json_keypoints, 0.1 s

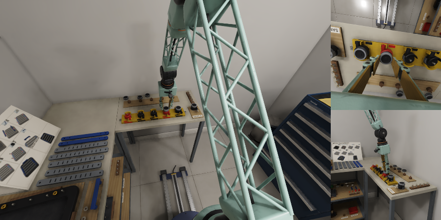R 841 55 90, 19 0 -98, 0 100 0, 48. Base. Camera 62 196 780, 72 -13 -68, -17 -99 0
{"arm": {"points": [818.5, 54.9, 207.9, 841.4, 21.0, 90.0, 841.3, 89.3, 90.2]}, "base": [0.0, 0.0, 0.000]}

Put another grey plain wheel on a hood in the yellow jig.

{"arm": {"points": [818.4, 55.0, 201.0, 841.3, 25.6, 83.2, 841.3, 84.7, 83.2]}}
